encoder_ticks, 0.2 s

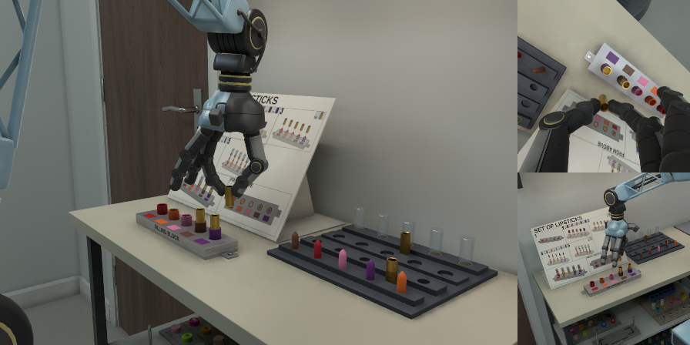R joints -15 10 3 107 3 64 -101, 583 189 107, -3 6 -100, -46 88 7, 9, tips 0 -17 175, 30 98 175, 0 15 177, -30 97 176. Torso joints 249. Camera -8 -517 327, 67 71 -21, 73 -69 0
1877,2162,2086,3264,2087,2776,901,9,0,-17,175,30,98,175,0,15,177,-30,97,176,249

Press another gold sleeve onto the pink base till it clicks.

1839,2156,2113,3275,2089,2766,964,0,0,14,158,30,94,177,0,-33,145,-30,97,176,249
